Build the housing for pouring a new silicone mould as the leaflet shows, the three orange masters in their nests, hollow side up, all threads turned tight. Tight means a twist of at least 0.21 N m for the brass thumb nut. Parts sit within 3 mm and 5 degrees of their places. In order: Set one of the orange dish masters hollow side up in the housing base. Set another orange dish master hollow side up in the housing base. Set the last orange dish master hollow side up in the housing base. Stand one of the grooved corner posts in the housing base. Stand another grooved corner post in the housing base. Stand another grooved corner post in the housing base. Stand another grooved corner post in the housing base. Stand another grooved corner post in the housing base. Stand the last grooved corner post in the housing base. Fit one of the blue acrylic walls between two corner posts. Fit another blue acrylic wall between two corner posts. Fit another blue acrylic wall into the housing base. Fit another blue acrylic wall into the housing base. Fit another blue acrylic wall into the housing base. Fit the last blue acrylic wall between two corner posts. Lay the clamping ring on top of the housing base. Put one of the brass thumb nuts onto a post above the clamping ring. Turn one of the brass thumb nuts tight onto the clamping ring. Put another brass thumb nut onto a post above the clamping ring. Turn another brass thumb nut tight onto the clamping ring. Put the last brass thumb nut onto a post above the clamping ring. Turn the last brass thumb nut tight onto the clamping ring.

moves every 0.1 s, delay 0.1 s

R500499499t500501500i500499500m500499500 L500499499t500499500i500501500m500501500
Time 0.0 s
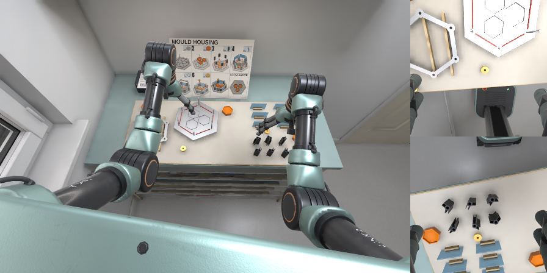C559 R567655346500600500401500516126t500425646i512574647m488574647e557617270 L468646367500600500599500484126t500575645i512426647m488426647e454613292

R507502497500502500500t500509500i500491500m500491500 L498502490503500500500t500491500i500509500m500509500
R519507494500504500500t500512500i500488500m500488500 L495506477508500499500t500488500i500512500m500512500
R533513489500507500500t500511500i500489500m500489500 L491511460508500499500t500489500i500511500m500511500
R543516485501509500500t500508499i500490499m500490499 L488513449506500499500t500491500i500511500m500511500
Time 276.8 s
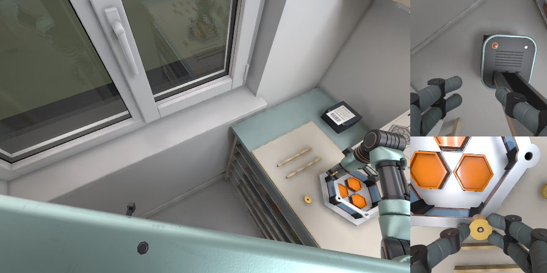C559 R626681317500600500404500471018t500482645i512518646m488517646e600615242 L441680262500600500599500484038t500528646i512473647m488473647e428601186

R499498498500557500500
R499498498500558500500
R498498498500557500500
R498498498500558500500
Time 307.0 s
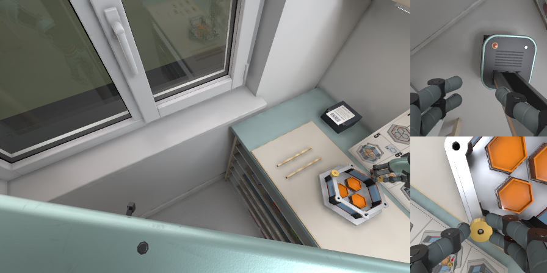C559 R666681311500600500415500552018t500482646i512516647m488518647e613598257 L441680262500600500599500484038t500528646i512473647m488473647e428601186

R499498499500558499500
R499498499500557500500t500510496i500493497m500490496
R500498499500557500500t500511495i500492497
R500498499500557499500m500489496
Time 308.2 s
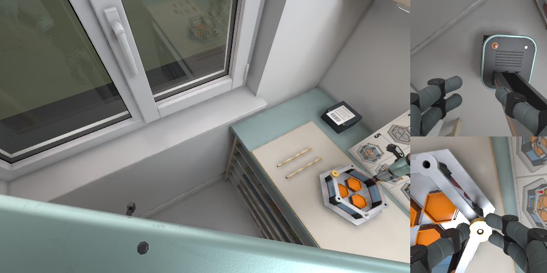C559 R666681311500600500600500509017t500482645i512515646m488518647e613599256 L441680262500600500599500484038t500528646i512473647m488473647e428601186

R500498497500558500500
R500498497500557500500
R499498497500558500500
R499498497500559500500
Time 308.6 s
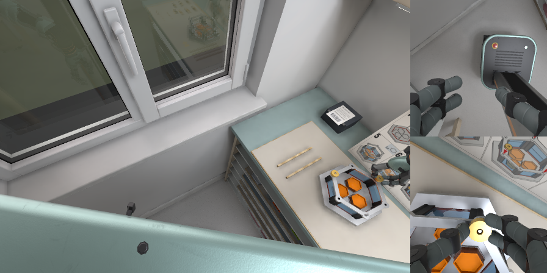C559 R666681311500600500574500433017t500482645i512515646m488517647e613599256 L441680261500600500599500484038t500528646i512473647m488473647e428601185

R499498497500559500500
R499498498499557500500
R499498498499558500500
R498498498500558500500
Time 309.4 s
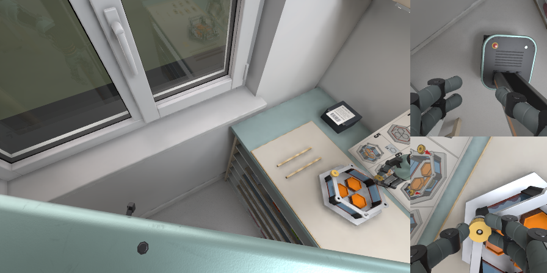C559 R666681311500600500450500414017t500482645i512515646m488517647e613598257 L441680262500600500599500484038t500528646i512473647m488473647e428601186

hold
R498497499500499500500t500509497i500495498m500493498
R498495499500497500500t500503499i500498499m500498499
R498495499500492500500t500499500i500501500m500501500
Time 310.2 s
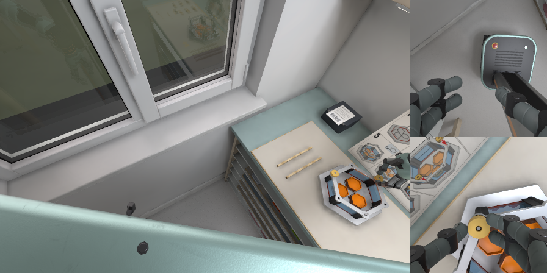C559 R666679311501600499491499400025t500478646i512518646m488521647e614599256 L441680262500600500599500484038t500528646i512473647m488473647e428601186

R499499499500443500500t500497500m500504500
R499499499500444501500
R499499499500444500500
R498498499500443500500
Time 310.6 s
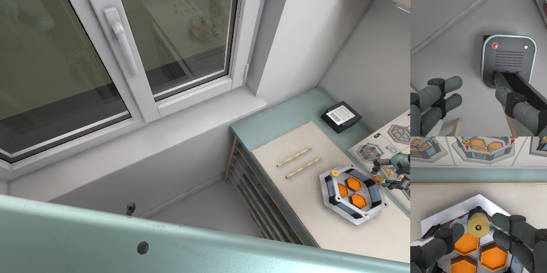C559 R666680311500600500567500426032t500475646i512523646m488525647e613599256 L441680262500600500599500484038t500528646i512473647m488473647e428601186

R498498498500444500500
R499498498500444500500
R499499498500443500500
R499499499500443500500
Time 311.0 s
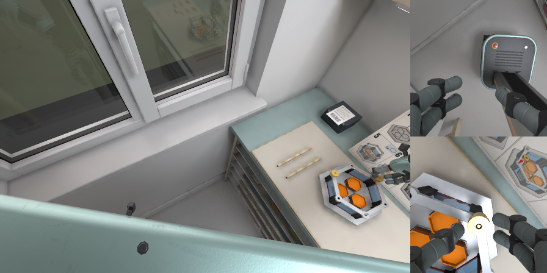C559 R666680311500600500600500498032t500475646i512524646m488525647e614599255 L441680262500600500599500484038t500528646i512473647m488473647e428601186

R499498499500442500500
R499498499500442500500
R499498499500443500500
R499499499500443500500
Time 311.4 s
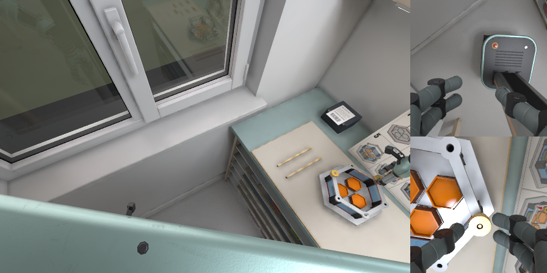C559 R666679311500600500568500574032t500475646i512524646m488525647e614599255 L441680262500600500599500484038t500528646i512473647m488473647e428601186

R500498499500444500500
R500498499500444500500
R499498499500444500500
R499499500500444500500
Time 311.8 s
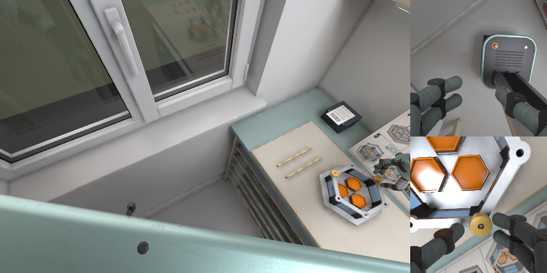C559 R666679311500600500493500600032t500475646i512524646m488525647e614599255 L441680262500600500599500484038t500528646i512473647m488473647e428601186

R499499500499443500500
R499499500500443500500
R499499499500444500500
R500498499500443499500
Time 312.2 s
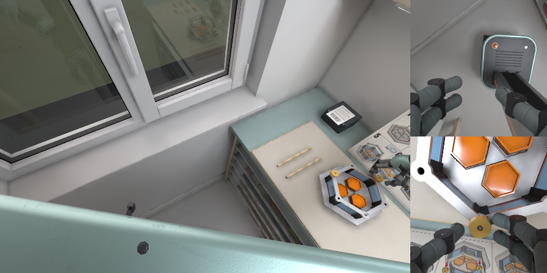C559 R666680311500600500422500563032t500475646i512524646m488525647e614598255 L441680262500600500599500484038t500528646i512473647m488473647e428601186

R500498500500443500500
R499499500500443500500
R499500500500444500500
R499502500500444500500
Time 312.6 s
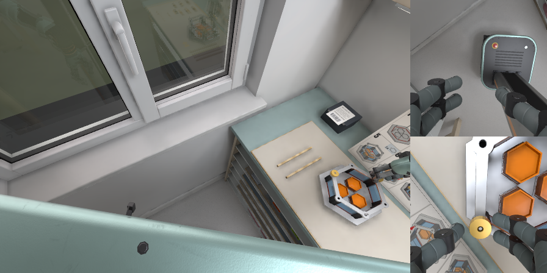C559 R666680311500600500401500484032t500475646i512524646m488525647e614598256 L441680262500600500599500484038t500528646i512473647m488473647e428601186

R499502500500448500500
R498501500500465500500
hold
hold
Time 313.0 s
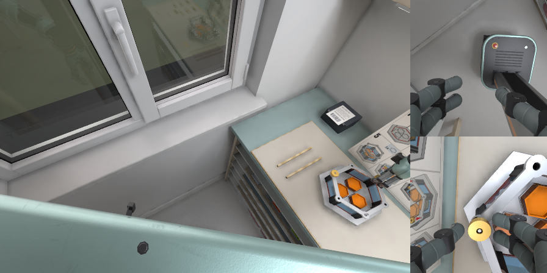C559 R666681311500600500421500439032t500475646i512524646m488525647e613598257 L441680262500600500599500484038t500528646i512473647m488473647e428601186

hold
R499499499t500506500i500496501m500494500
R499499499500501499500
R499499499500503499500t500506500i500495500
R499499499500505500500t500506500i500494500m500494500
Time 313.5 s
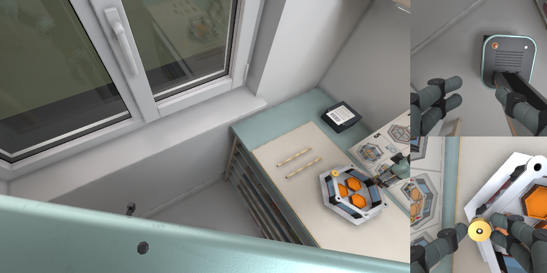C559 R666681311501600500420500440023t500480646i512520647m488520647e613598257 L441680262500600500599500484038t500528646i512473647m488473647e428601186

R499499499500511500500t500501500i500494500m500494500
R499499499500517500500i500494500m500499500
R499499499500527500500i500494499m500499499
R499499499501537500500t500507498i500498499m500495498
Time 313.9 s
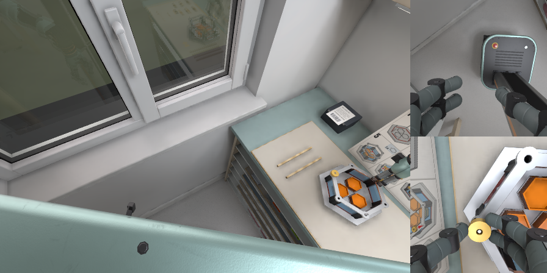C559 R667681311500600499408500462020t500480646i512515647m488520648e613598258 L441680262500600500599500484038t500528646i512473647m488473647e428601186

R499499500501547500500t500511496i500497498m500490497
R499498499500553500500t500511496
R499498499500557500500i500496498
R499498499500558499500t500509497m500490497
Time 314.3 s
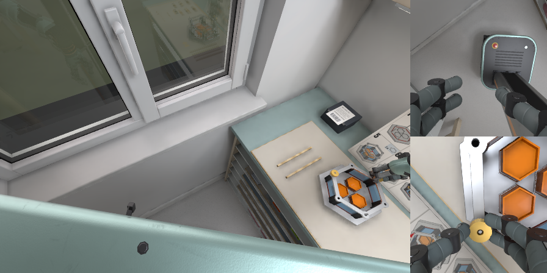C559 R666681311500600500406500535018t500482645i512515646m488519647e613598257 L441680262500600500599500484038t500528646i512473647m488473647e428601186

R499498499500557499500
R500498499500557499500t500509497i500494498m500489496
R500498499500558500500t500511496m500488496
R500498499500557500500i500493498
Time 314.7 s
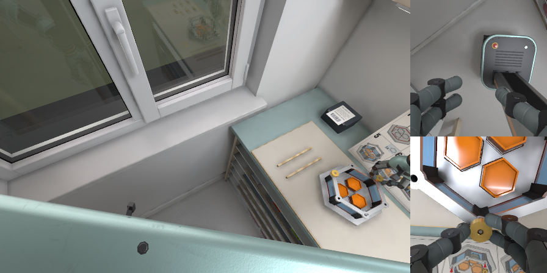C559 R666681311500600500462500592017t500482645i512515646m488519647e614599256 L441680262500600500599500484038t500528646i512473647m488473647e428601186

R500498499500558499500m500488496
R500498499500557499500
R500498499500558499500
R501498498500558500500
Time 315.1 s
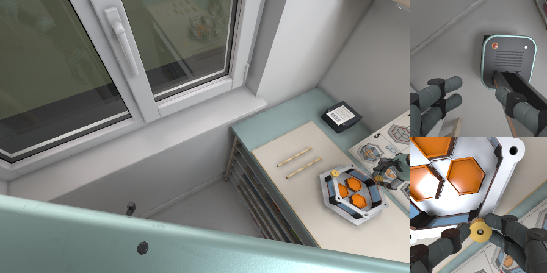C559 R666681311500600500543500590017t500483645i512515646m488519647e613599256 L441680262500600500599500484038t500528646i512473647m488473647e428601186

R501498498500557500500
R501498498500558499500
R500498498500557499500
R500498497500557500500
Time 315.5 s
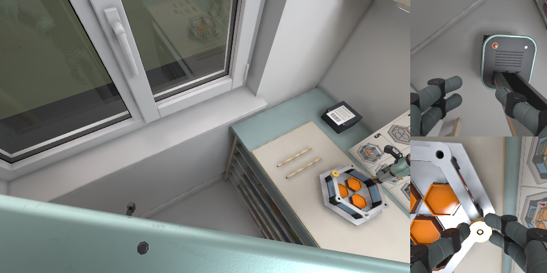C559 R666681311500600500596500529017t500482646i512515646m488518647e613599256 L441680262500600500599500484038t500528646i512473647m488473647e428601186

R500498497500557500500
R500498497500559500500
R500498497500557500500
R499498497500558500500
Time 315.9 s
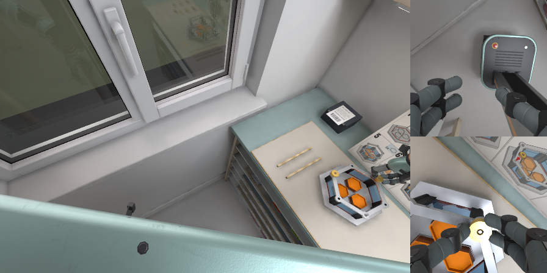C559 R666681312500600500586500449017t500482646i512514646m488518647e613598256 L441680262500600500599500484038t500528646i512473647m488473647e428601185

R499498497499558500500
R499498497499557500500
R499498497500557500500
R498498497500557500500
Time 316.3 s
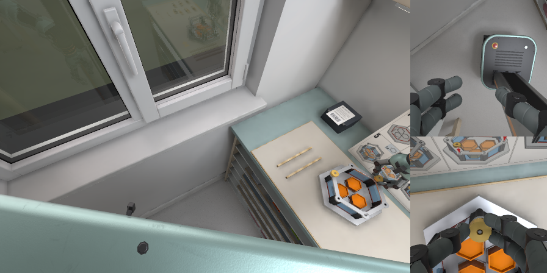C559 R666681311500600500521500402017t500482646i512514646m488518647e613598257 L441680261500600500599500484038t500528646i512473647m488473647e427601186

R498498497500559500500
R498498498500555500500
R498498498500534500500
R498498499500513500500
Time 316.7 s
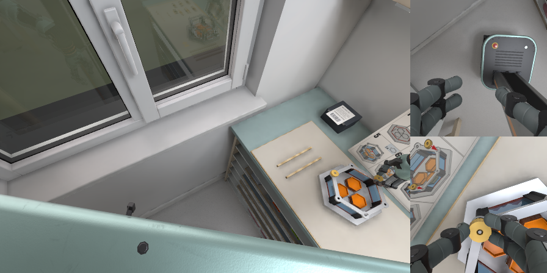C559 R666681311500600500454500411017t500482646i512514646m488518647e613598257 L441680262500600500599500484038t500528646i512473647m488473647e427601186

hold
hold
R498497499500499500500t500506498i500497499m500494498
R498495499500497500500t500499500i500499500m500499500
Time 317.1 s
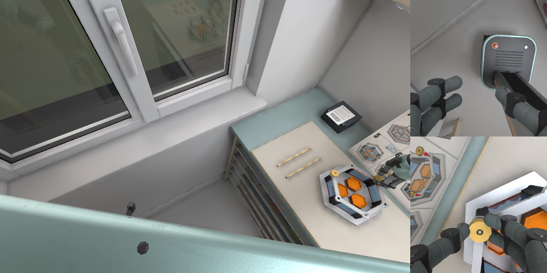C559 R666681311500600500450500413017t500482646i512514646m488518647e613598257 L441680262500600500599500484038t500528646i512473647m488473647e427601186

R498495499500493500500t500499500i500502500m500502500
R498494499500486500500t500498500i500503500m500503500
R498494499500469500500t500497500i500504500m500504500
R498496499500453500500t500494500i500509500m500506500
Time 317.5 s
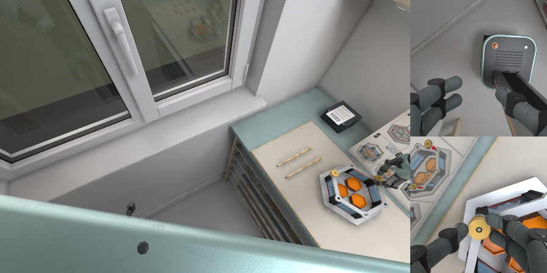C559 R666680311500600500465500406022t500479646i512517647m488520647e613598256 L441680262500600500599500484038t500528646i512473647m488473647e427601186

R499498499500445500500t500494499m500504499
R499499499500443500500t500497499i500506499
R499499499500442500500i500502500
R498499499500443500500
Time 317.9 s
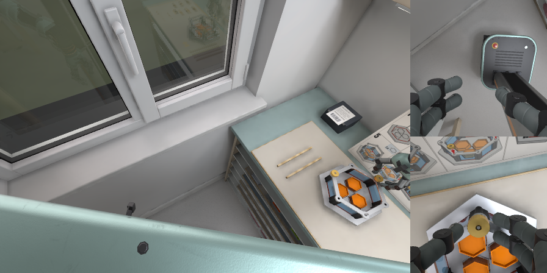C559 R666680311500600500551500414033t500474645i512524646m488525646e613598256 L441680262500600500599500484038t500528646i512473647m488473647e428601186

R498498499500443500500
R498498499500443500500
R499498498500444500500
R499499498500444500500
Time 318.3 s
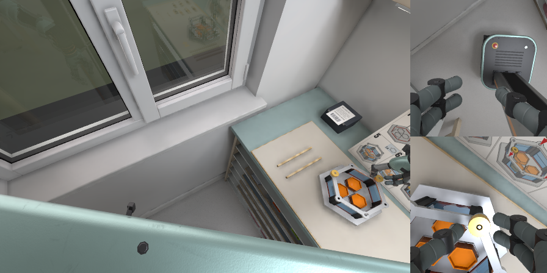C559 R666680311500600500598500479033t500474645i512524647m488525646e614599256 L441680262500600500599500484038t500528646i512473647m488473647e428601186

R499499498500443500500
R499498499500443500500
R499498499500444500500
R499498499500443500500
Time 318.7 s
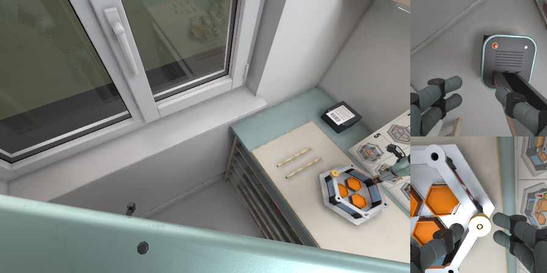C559 R666680311500600500582500557033t500474645i512524647m488525646e614599255 L441680262500600500599500484038t500528646i512473647m488473647e428601186

R499499498500443500500
R500498499500443500500
R500498499500443500500
R500498500500444500500
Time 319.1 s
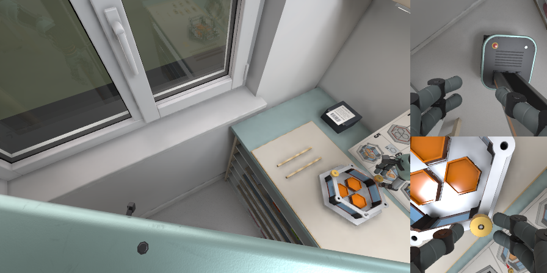C559 R666680311500600500514500599033t500474645i512524647m488525646e614599255 L441680262500600500599500484038t500528646i512473647m488473647e428601186

R499499499500443500500
R499499500500443500500
R499499499500442500500
R499498500500444500500
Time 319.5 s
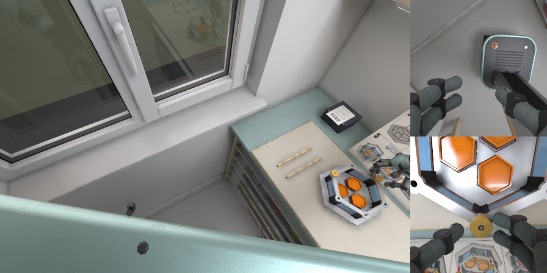C559 R666680311500600500436500577033t500474645i512524647m488525646e614599255 L441680262500600500599500484038t500528646i512473647m488473647e428601186

R500498500500444500500
R500498500500443500500
R499500500500443500500
R499500500500444499500
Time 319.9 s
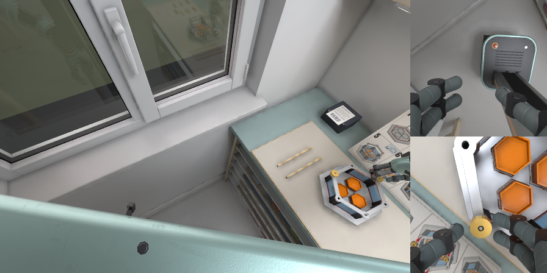C559 R667680311500600500400500505033t500474645i512524647m488525646e614598256 L441680262500600500599500484038t500528646i512473647m488473647e428601186

R499501500500444499500
R499502500500447500500
R498501500500466500500
hold
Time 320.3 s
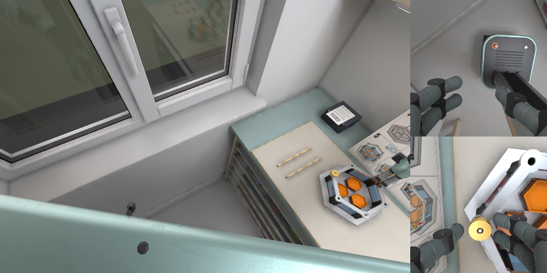C559 R667681311500600500420500440033t500474645i512524647m488525646e613598257 L441680262500600500599500484038t500528646i512473647m488473647e428601186

hold
R499498499500500500500
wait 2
R499499499500501500500t500504500i500495500m500496500
R499500499
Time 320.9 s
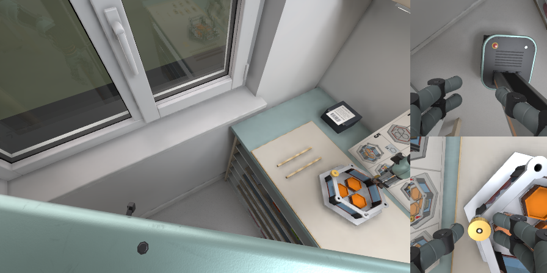C559 R667681311500600500421500439032t500475645i512524647m488524646e613598257 L441680262500600500599500484038t500528646i512473647m488473647e428601186

R499500500500503500500t500504500i500494500m500496500
R499499500500505500500t500504500i500494500m500496500
R499498499500511500500t500504500i500494500m500496500
R499498499500517500500t500504500i500494499m500496500
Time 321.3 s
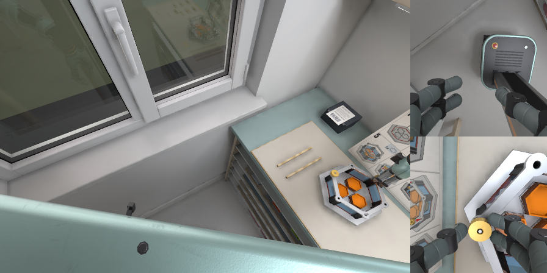C559 R667681311500600500416500446022t500480645i512517647m488520646e613598258 L441680262500600500599500484038t500528646i512473647m488473647e428601186

R499499499500527499500t500499500i500499499m500499500
R499499499500537499500t500505498i500496498m500496498
R499498499501546500500t500510496i500493497m500491497
R499498499501554500500t500513496i500490497m500490497
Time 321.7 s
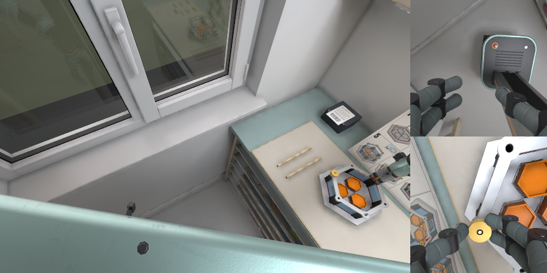C559 R667681311500600500401500484019t500481645i512515646m488519646e613598257 L441680262500600500599500484038t500528646i512473647m488473647e428601186

R499498499500557500500t500509497i500493498m500492498
R499498499500556500500i500492498
R499498500500557500500t500509497i500491497m500491497
R499498500500557499500t500511496i500490496m500489496
